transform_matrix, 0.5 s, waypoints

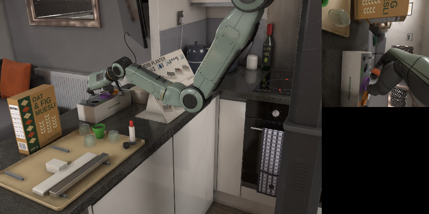R 797 -83 139, 44 -64 -63, 84 54 2, 46, tips 19 12 149, 19 101 150, 8 53 90, -13 48 80. Base. Camera -173 976 603, 48 -80 -37, -86 -50 -4
matrix: -0.328 0.838 0.436 0.797 0.539 0.545 -0.642 -0.083 -0.776 0.024 -0.631 0.139; gripper: 0.046; thumb: 0.019 0.012 0.149; index: 0.019 0.101 0.150; middle: 0.008 0.053 0.090; ring: -0.013 0.048 0.080
base: 0.000 0.000 0.000

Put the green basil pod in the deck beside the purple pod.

matrix: -0.469 0.664 0.582 0.674 0.427 0.747 -0.509 0.079 -0.773 0.010 -0.634 0.113; thumb: 0.019 0.011 0.149
